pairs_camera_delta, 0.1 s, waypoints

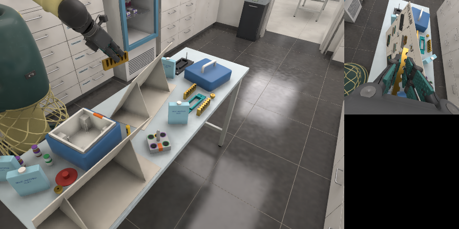R -227 -244 906, 36 32 88, 74 47 -48, 14. Base. Camera 1589, 4 -74 -67

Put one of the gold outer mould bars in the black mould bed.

position x=+0 y=-1 z=+0 grip=-14 | base forward=+36 left=+2 turn_left=+6.8
